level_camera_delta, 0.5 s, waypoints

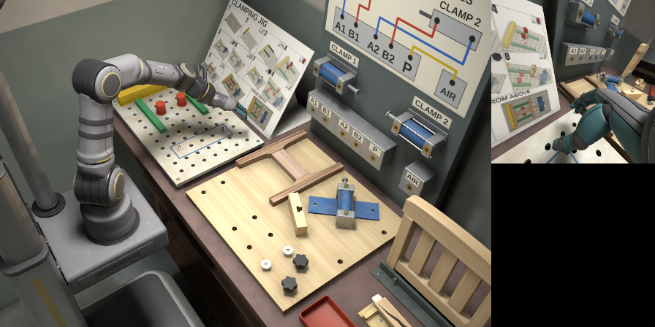R -36 960 1167, 25 87 43, 87 0 -50, 58, tips 12 4 105, 18 74 106, 3 74 106. Base. Camera 1078, 0 71 70, 100 0 0

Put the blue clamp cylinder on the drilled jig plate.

R641493349492480504501t500501500i500500500m500500500 B500500500
